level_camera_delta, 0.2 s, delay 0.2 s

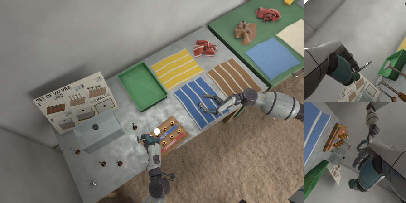R 234 1093 502, -90 1 45, -45 0 -90, 41, tips 21 27 153, 30 88 155, 6 89 154. L -101 1052 265, -49 50 71, -18 74 -64, 3, tips 22 -44 153, 29 -68 155, 5 -68 155. Base. Camera 1268, -6 91 42, 100 6 0

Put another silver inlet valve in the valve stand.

R500500500500500500501t500500500 L556502544491507539497t501489497i500507498m500503499
